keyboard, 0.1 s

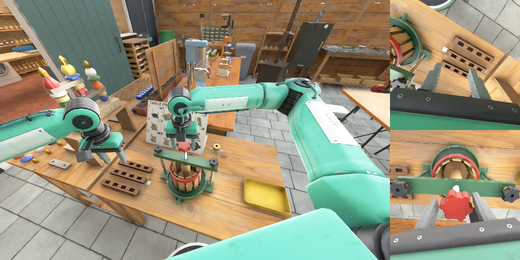R -46 408 349, 0 100 0, 100 0 -5, 64. L -295 408 285, 0 100 1, -100 0 -4, 51. Base. Camera 702, 0 67 74, 100 0 0

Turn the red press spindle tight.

R> q12
